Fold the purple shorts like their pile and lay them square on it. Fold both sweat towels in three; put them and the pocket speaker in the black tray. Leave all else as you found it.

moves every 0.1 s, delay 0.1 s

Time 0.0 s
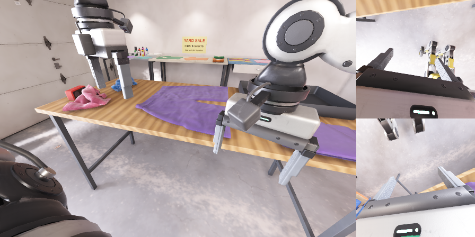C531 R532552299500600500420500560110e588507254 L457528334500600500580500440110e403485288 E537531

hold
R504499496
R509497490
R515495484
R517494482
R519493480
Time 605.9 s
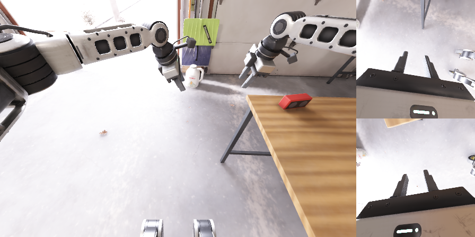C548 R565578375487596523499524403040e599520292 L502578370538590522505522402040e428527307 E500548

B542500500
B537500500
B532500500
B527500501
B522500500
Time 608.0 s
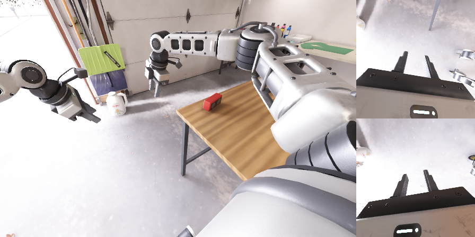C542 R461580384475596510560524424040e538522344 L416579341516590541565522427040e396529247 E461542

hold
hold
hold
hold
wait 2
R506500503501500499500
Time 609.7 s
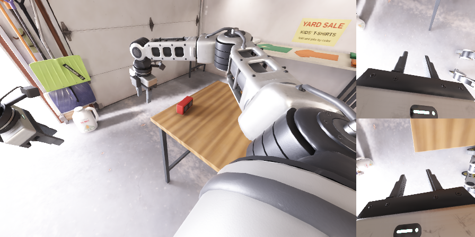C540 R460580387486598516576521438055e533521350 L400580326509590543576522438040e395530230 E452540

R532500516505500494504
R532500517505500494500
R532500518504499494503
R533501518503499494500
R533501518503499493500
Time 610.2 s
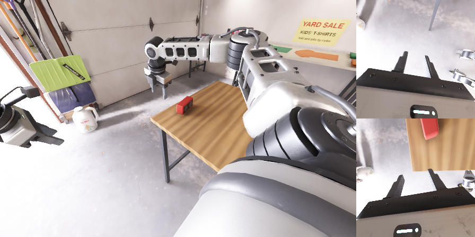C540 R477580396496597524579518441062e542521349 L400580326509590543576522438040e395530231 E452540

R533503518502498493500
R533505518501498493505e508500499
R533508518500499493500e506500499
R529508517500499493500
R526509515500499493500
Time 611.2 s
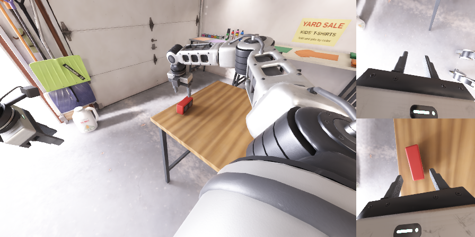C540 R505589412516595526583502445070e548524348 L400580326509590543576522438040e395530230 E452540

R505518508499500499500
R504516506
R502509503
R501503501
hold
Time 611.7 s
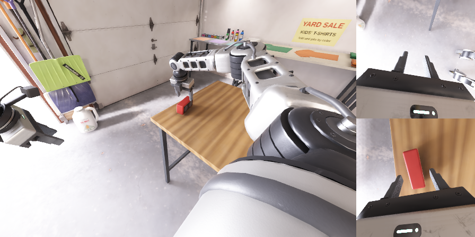C540 R507596415517595525583500444070e545528349 L400580326509590543576522438040e395530230 E452540

hold
R500503501
R501507502500500500497
R501510502
R501512503500500500497
R501513503
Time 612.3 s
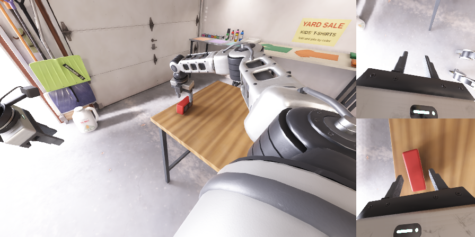C540 R508599416517595525583500444066e544529349 L400580326509590543576522438040e395530231 E452540

R502514504
R502514504
R501514504501499500497e494503501 Le500500499
R501513503
R502512503
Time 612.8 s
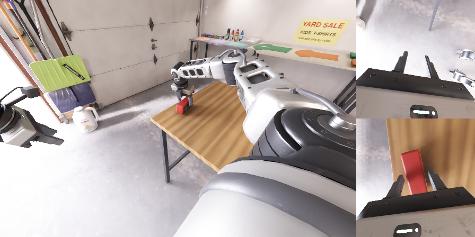C540 R508607418517595526584500445063e542532350 L400580326509590543576522438040e395530230 E452540

R501511503
R501508502
R501504501
hold
R500500500
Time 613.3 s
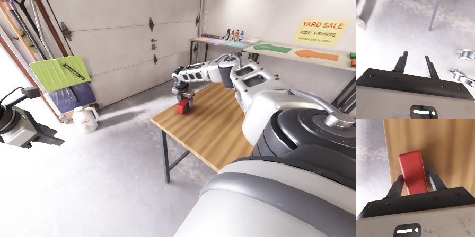C540 R509611419517595526584500445063e540534350 L400580326509590543576522438040e395530230 E452540

hold
R500500500500500500495
hold
R500500500500500500495
hold
R500500500500500500495
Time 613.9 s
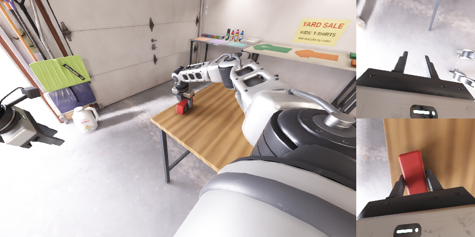C540 R509611419517595526584500445052e540534350 L400580326509590543576522438040e395530231 E452540

hold
R500500500500500500495
hold
R500500500500500500495
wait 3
R501493500
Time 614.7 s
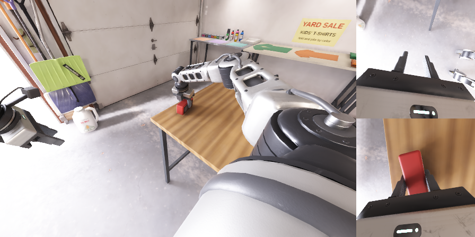C540 R509611419517595526584500445045e540535350 L400580326509590543576522438040e395530231 E452540

R502486499
R503480499500500500500
R504479498
R505479498
R507480498
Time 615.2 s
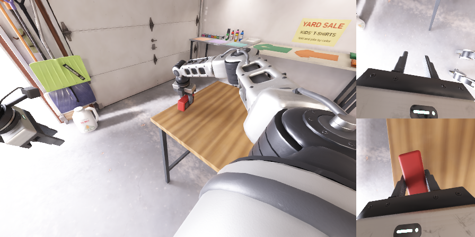C540 R511604418517595526584500445045e543532350 L400580326509590543576522438040e395530230 E452540

R509483497
R510485496499501500500
R514485496
R516484495500501500500
R521485494500502500500
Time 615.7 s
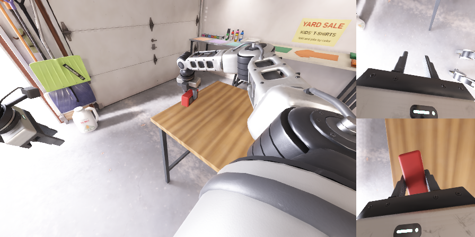C540 R517595417517595525583499444045e550528348 L400581326509590543576522438040e395530230 E452540

R524485493500502500500
R527486492
R529486490500501500500
R532487490500502500500
R533488490500502500500
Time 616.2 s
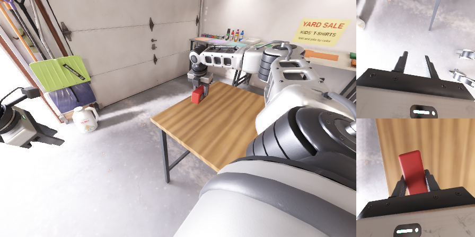C540 R530588413518595525582500442045e564528343 L400580326509590543576522438040e395530230 E452540

R535490489500502500500
R536491488500502499500
R535492488500502500500
R534495488500502500500
R534497488e520513481
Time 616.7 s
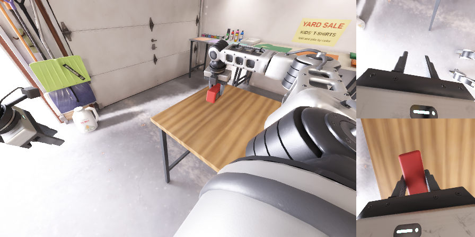C540 R549583407519595525579500439045e579531335 L400580326509590543576522438040e395530230 E452540

R532497488500502500500e518515482
R532498488499502500500e516515483
R532498488499502500500
R532499487500502499500
R531498487
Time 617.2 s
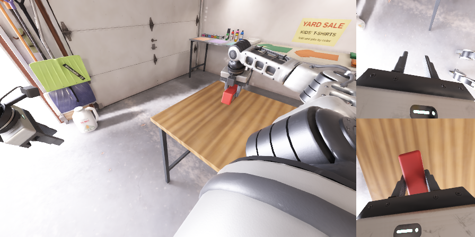C540 R566582400519595523577500437045e588538325 L400580326509590543576522438040e395530230 E452540

R531498487500502500500
R531498486
R531499486500502500500e510512482
R530499487
R529499488500501500500
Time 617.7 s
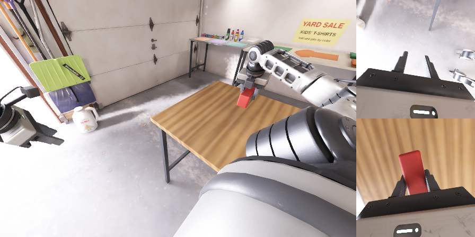C540 R583582393520595523575500434045e595543315 L400580326509590543576522438040e395530230 E452540

R529498487500502499500
R528498487
R527499487500501500500
R526499488500501500500e505506486
R525499488500502500500e504506488
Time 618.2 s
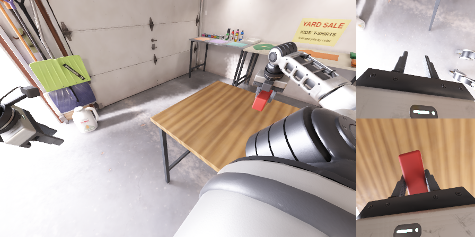C540 R598581387521595523574500433045e600546306 L400580326509590543576522438040e395530230 E452540

R523499489e504503489
R523499489500501500500e504502488
R521499489500501500500e503503490
R520499490
R518499491500501500500
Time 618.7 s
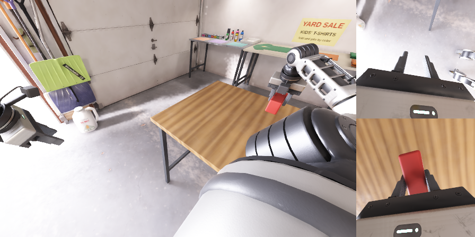C540 R610581381521595522572500431045e602549300 L400580326509590543576522438040e395530230 E452540

R517499491500502500500
R516499491
R514499493
R508499496
hold
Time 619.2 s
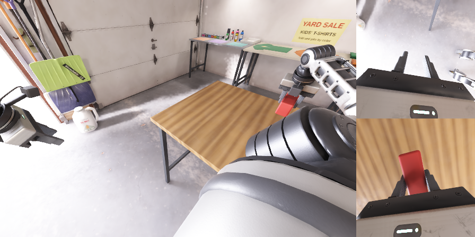C540 R619581377522595522571500430045e603549296 L400580326509590543576522438040e395530230 E452540

hold
hold
B498500500
B493500500
B486500500
B478500500
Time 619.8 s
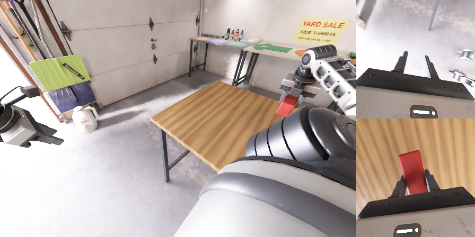C540 R619581377522595522571500430045e603549296 L400580326509590543576522438040e395530231 E452540

B471500501
B464500501
B457500501
B451500501
B446500501
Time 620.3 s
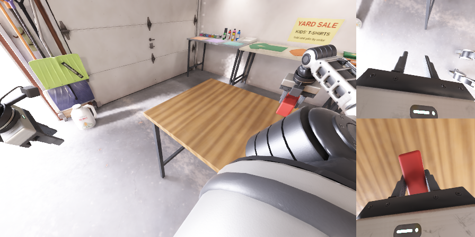C540 R619581377522595522571500430045e601549297 L400580326509590543576522438040e393530232 E452540

B441500501
B437500501
B434500502
B431500502
B428500501
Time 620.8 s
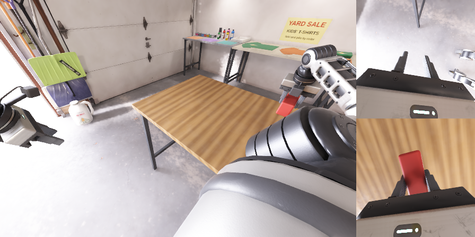C540 R619581377522595522571500430045e600549298 L400580326509590543576522438040e392530233 E452540

B427500501
B426500501
B427500502
B428500502
B430499502
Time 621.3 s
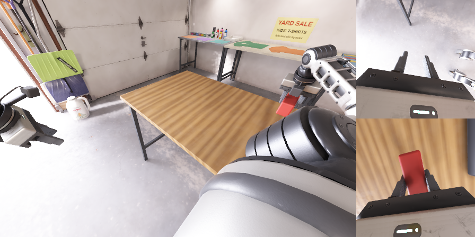C540 R619581377522595522571500430045e600549298 L400580326509590543576522438040e392530233 E452540

B432499501
B435500501
B439500501
B444500501
B449500501
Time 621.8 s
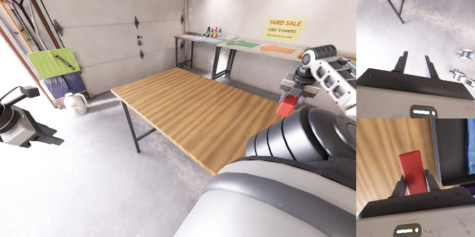C540 R619581377522595522571500430045e601549297 L400580326509590543576522438040e393530233 E452540

B455500501
B462500501
B468500501
B475500500
B482500500
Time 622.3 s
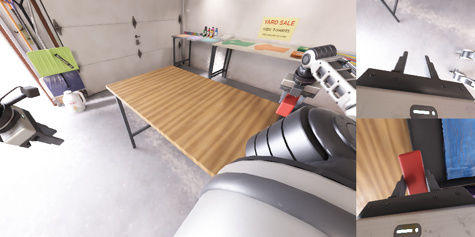C540 R619581377522595522571500430045e602549296 L400580326509590543576522438040e394530231 E452540

B490500500
hold
hold
R503501498
R507503496
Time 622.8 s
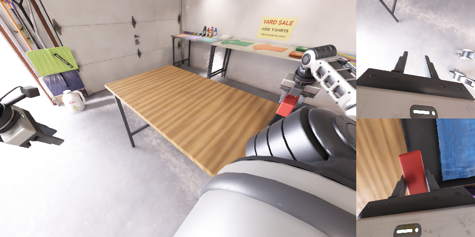C540 R619581377522595522571500430045e603549295 L400580326509590543576522438040e395530230 E452540

R509504495500501500500
R509505495
R510506495
R511507494
R511508495500501500500
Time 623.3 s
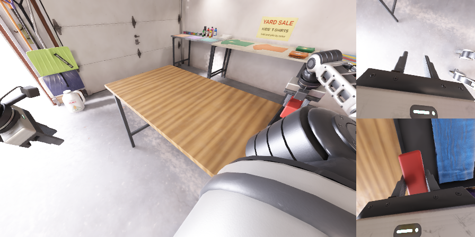C540 R624584374522595522571500429045e603549293 L400580326509590543576522438040e395530230 E452540

R511509495
R509510496500501500500
R508511496
R505512498
R503513499
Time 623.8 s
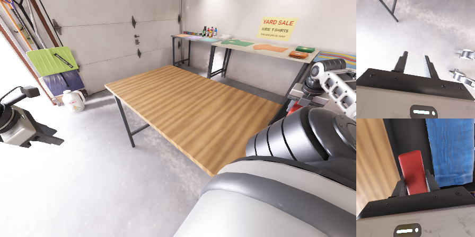C540 R629590372522595521569500428045e604550291 L400580326509590543576522438040e395530230 E452540

R503513500e498507500
R503514500e498507501
R502514500e498507500
R501514500
R501513500
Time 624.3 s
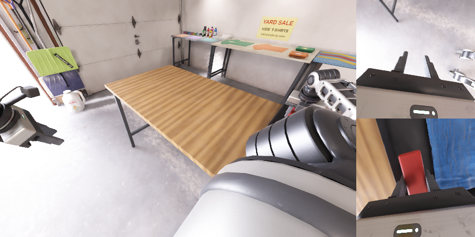C540 R631598372522595521570500428045e603554290 L400580326509590543576522438040e395530230 E452540

R501513500
R500512500
R500512500
R500510500
R500508499
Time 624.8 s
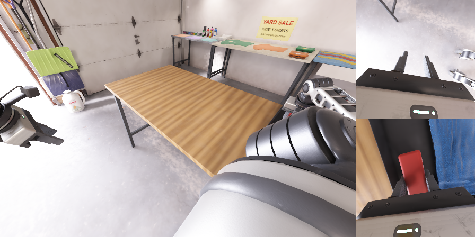C540 R631605372522595521570500428045e602556290 L400580326509590543576522438040e395530230 E452540

R500504500
hold
hold
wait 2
R500501500
R500503500
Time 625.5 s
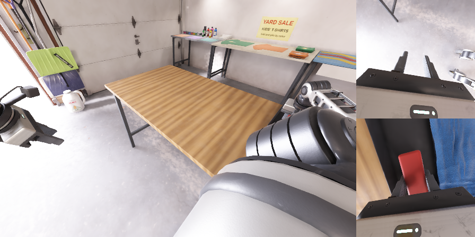C540 R631607372522595521569500428045e602556290 L400580326509590543576522438040e395530230 E452540

R500504499
R499503499
R499503500
R500504501
R500504500
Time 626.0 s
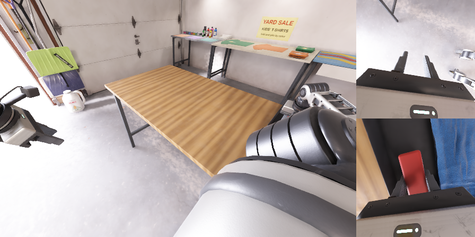C540 R631609372522595521570500428045e602557290 L400580326509590543576522438040e395530230 E452540

R500499500500500500500
R500499499
hold
hold
hold
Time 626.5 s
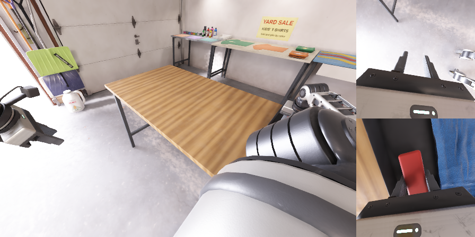C540 R631610372522595522570500428045e602557290 L400580326509590543576522438040e395530230 E452540

hold
R500499500500500500515
R501500499
hold
hold
hold
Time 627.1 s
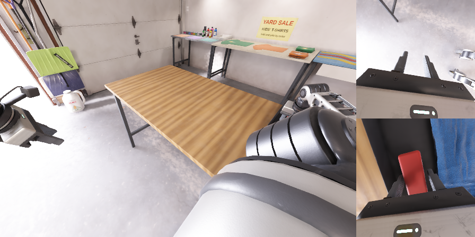C540 R631610372522595522570500428060e602557290 L400580326509590543576522438040e395530231 E452540

R499495500
R499490499500501500500
R498486499
R499485499
R498483498
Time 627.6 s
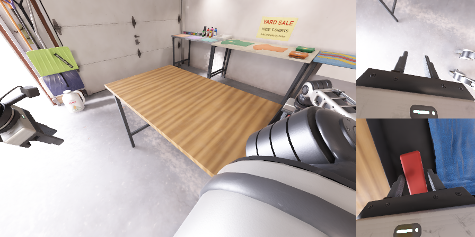C540 R631605372523595522569500427060e602556289 L400580326509590543576522438040e395530231 E452540

R497481498
R497480497
R497480497500500500505e502495499
R497479497e501497498
R496478497501500499500
